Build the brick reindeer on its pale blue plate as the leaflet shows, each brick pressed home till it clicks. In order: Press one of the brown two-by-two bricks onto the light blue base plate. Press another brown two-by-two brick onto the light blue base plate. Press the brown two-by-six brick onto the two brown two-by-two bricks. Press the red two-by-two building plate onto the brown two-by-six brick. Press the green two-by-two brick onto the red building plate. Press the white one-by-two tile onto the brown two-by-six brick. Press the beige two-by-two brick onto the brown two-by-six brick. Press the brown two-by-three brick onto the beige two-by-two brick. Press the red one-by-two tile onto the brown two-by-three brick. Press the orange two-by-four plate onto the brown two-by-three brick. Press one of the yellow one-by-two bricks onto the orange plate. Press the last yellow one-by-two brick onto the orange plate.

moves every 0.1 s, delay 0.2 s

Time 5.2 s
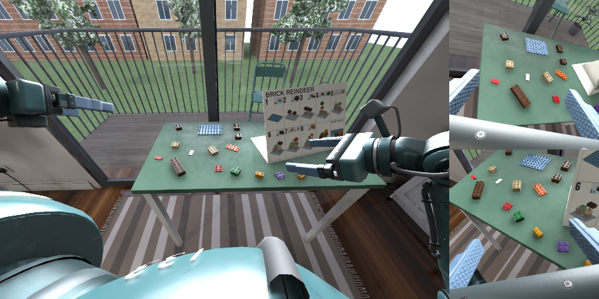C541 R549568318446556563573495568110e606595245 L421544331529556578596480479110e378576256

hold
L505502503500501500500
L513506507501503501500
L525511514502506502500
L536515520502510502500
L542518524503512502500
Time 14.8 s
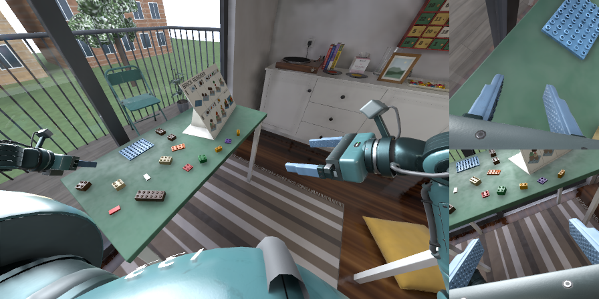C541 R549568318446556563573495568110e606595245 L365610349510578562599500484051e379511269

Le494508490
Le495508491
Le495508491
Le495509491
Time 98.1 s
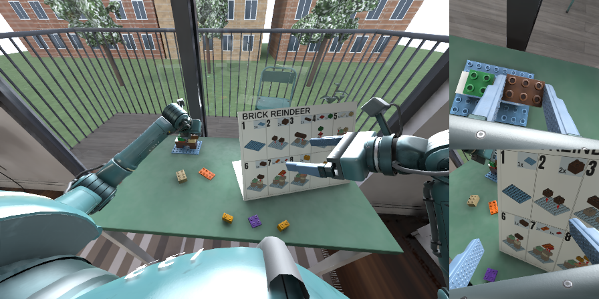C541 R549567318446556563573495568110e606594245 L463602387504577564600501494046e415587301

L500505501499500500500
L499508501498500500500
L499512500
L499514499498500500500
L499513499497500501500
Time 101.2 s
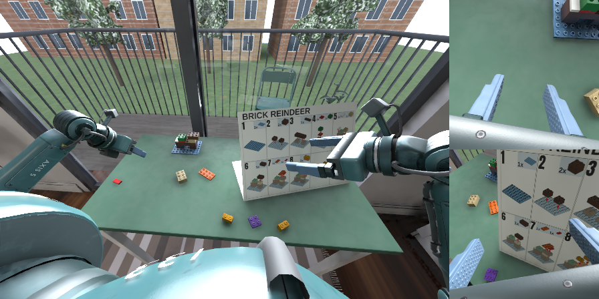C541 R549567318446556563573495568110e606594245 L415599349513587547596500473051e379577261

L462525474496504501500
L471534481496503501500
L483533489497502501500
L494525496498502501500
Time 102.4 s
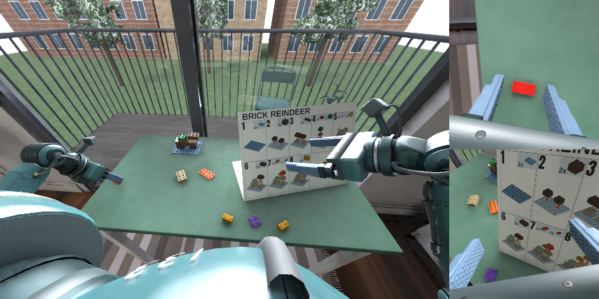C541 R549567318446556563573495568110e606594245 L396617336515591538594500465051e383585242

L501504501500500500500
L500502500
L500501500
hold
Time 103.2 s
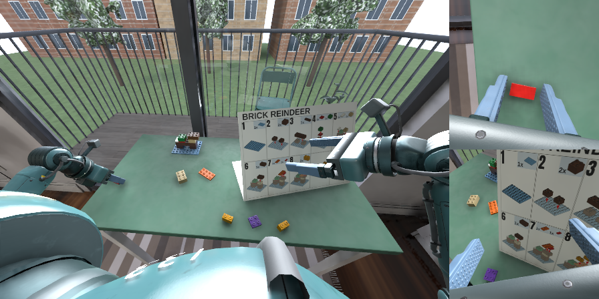C541 R549567318446556563573495568110e606594245 L396620337514591538594500465043e384586242

hold
L500498500
L500490500500502500500
L502480501500504500500
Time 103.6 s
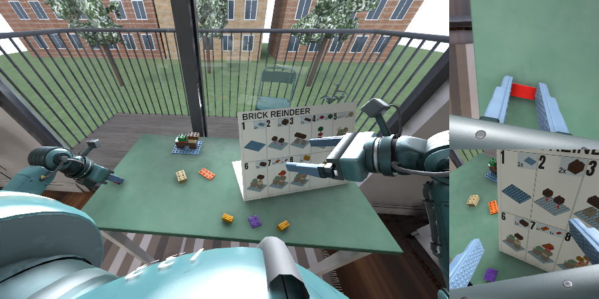C541 R549567318446556563573495568110e606594245 L396620337514591538594500465030e384586242

L512469508500509500500
L524464515500515500500
L533470522500518500500
L538481526500518500500
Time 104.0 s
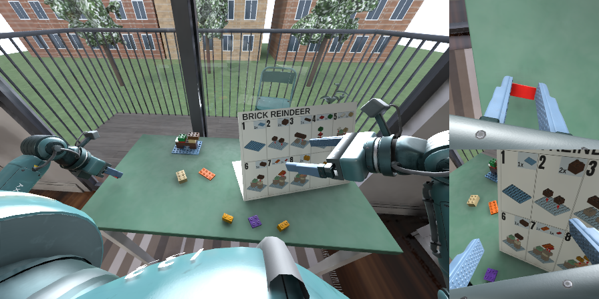C541 R549567318446556563573495568110e606594245 L400610339518591537590500456030e382583245

L539487528500519500500
L538489526500519499500
L532491522501516499500
L527493519501513499500e503482528
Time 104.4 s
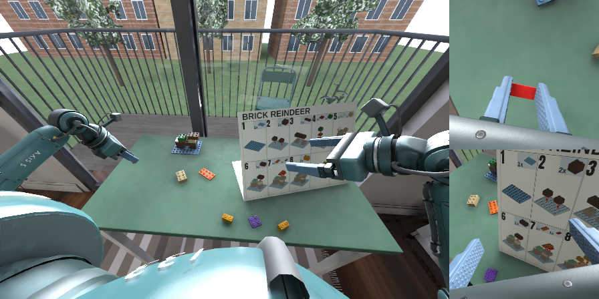C541 R549567318446556563573495568110e606594245 L415602350526592530575500433030e377571262

L524495517501512499500e511503527
L527494519500514499500e522523532
L532492522500517500500e529523539
L536490525501518500500e532515542
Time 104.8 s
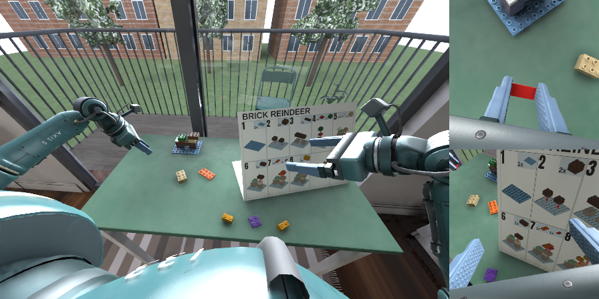C541 R549567318446556563573495568110e606594245 L427599357532591524560500420030e378563275

L537489525501518500500
L537489525501519500500
L538489526501519500500
L539489527501518500500
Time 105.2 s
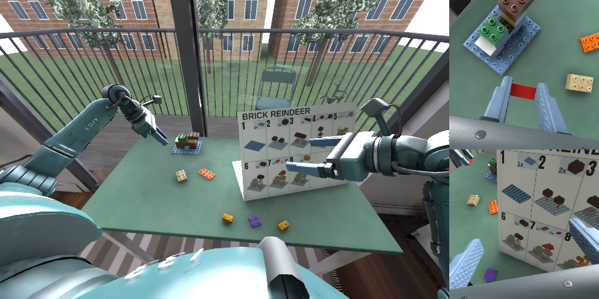C541 R549567318446556563573495568110e606594245 L441595368538591514536499407030e392571293

L540490528501518500500
L541494527500517500500
L540501526500516500500
L529508518501512500500
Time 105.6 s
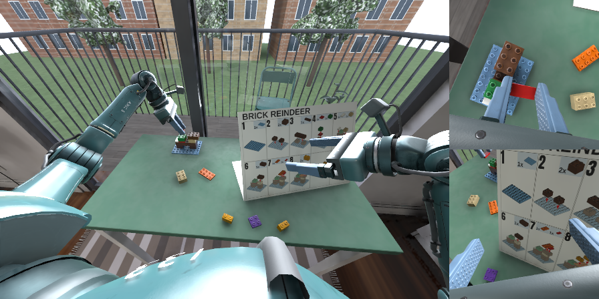C541 R549567318446556563573495568110e606594245 L458591379541591504509500400030e410569310

L516513509501507500500
L505512503
L502507501
hold
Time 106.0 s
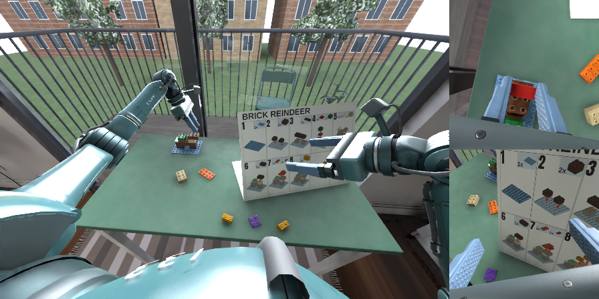C541 R549567318446556563573495568110e606594245 L469595386540591497494500400030e425564318

hold
L499500500
hold
hold
hold
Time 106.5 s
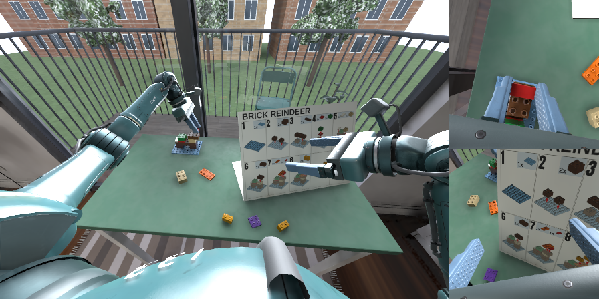C541 R549567318446556563573495568110e606594245 L469596386540591498494500400030e425565318

L501504499500501500500
L501507498
L501507498
L500504499
L500504500
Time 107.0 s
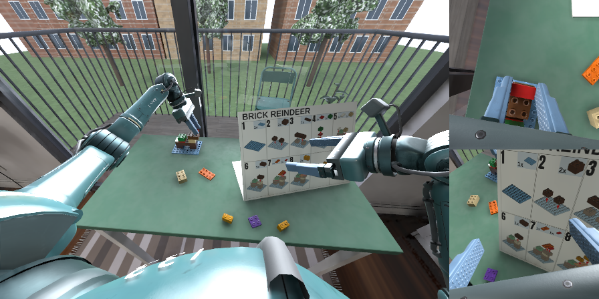C541 R549567318446556563573495568110e606594245 L469597385540591497493500400030e425565318

L500504501
L500503500
hold
hold
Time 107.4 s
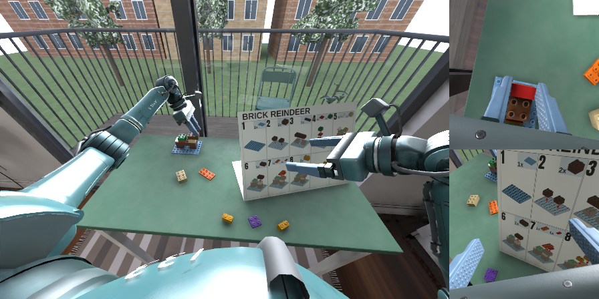C541 R549567318446556563573495568110e606594245 L469599385541591497493500400030e425566317

hold
L500501500
L500501499
hold
L501501500
L501501502
L500501502
L498501501
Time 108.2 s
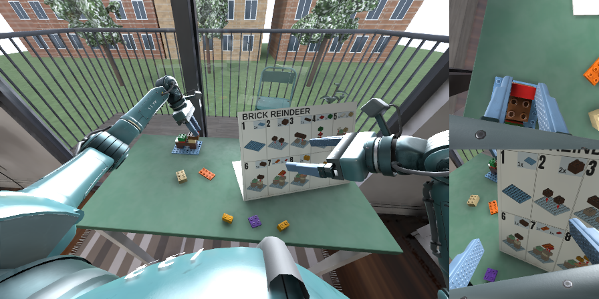C541 R549567318446556563573495568110e606594245 L469599385541591497493500400030e425566317

L498501499
L498501498
L500501499
L501502500
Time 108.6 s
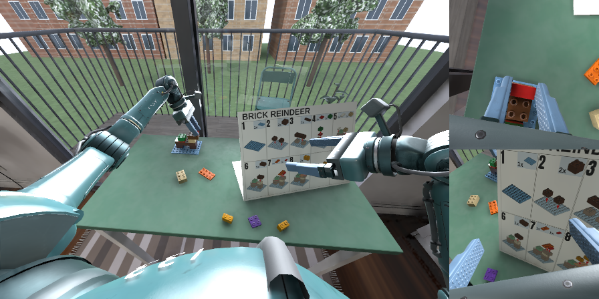C541 R549567318446556563573495568110e606594245 L469599385541591497493500400030e425566317

L501503501
L501504501
L500506500
L500507500500500501500
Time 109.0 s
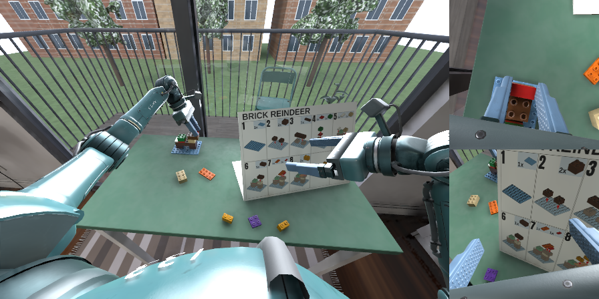C541 R549567318446556563573495568110e606594245 L469599385541591497493500400030e425566317

hold
hold
hold
L500503500500500500500
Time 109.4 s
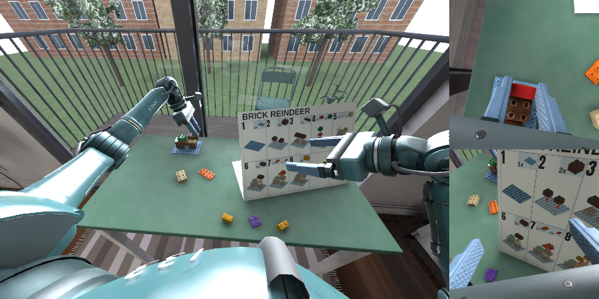C541 R549567319446556563573495568110e606594245 L469600385540592497493500400030e425566317

L500502500500500500510
hold
hold
hold
L500498500
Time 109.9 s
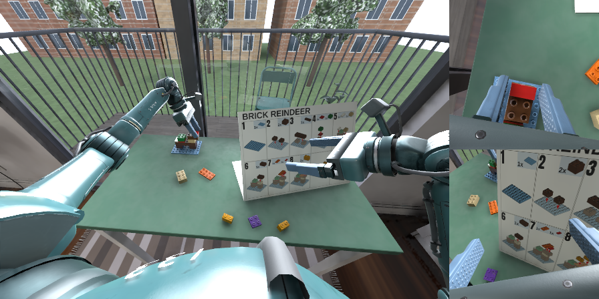C541 R549567318446556563573495568110e606594245 L469600385540592497493500400040e424567317

L500490500500498498500
L500482498500494496540
L503478488500490494540e484510490
L506480477500486491540e476521482
L507489471500484490533
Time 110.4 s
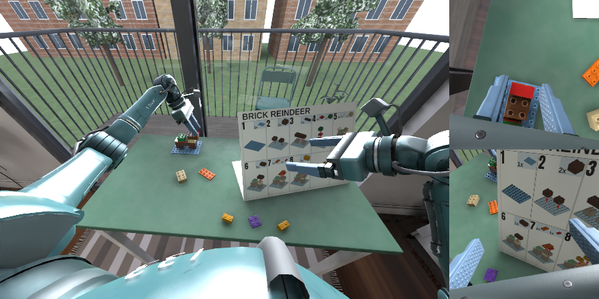C541 R549567318446556563573495568110e606594245 L469596385543590499497500400041e423566317

L506498469501484490500
L507503469502485490500
L507503469502485490500
L508503470502485490500
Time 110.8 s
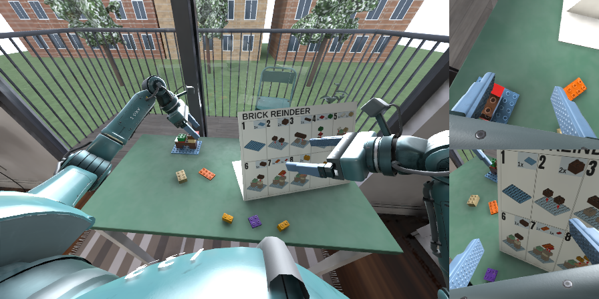C541 R549567318446556563573495568110e606594245 L471591374553584511519501402077e411576307

L507504470503484490500
L507504470503484491500
L507504471504485491500e483515464
L507507472505485491500e488517462
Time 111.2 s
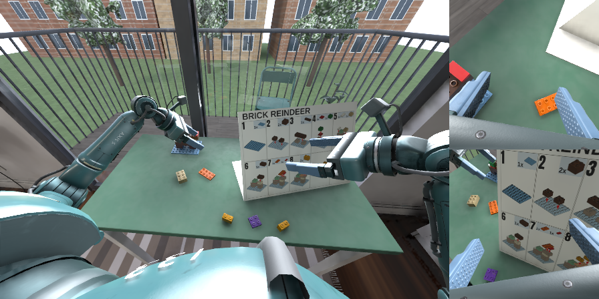C541 R549567318446556563573495568110e606594245 L474592361560575528542501409083e400583292

L507511472505485491500
L508517476505484492500
L507525482506484493500
L506531490507485493500
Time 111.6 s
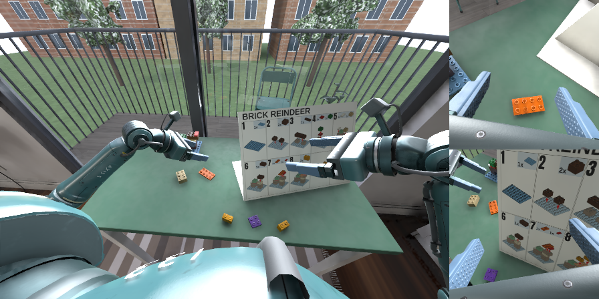C541 R549567318446556563573495568110e606594245 L478595349560564547561500421083e394590276

L504534496507486494500
L503529500505489496500
L502521501503493498500
L501511502
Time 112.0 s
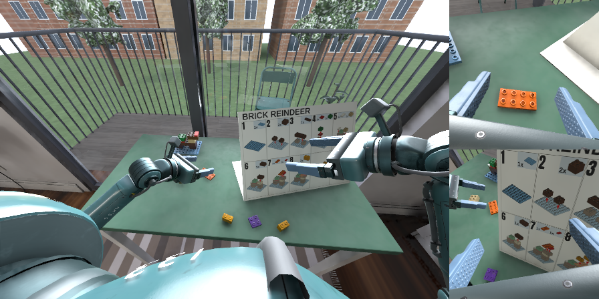C541 R549567318446556563573495568110e606594245 L480607344554553565577500436083e400602257

L500505501
hold
hold
L502507502
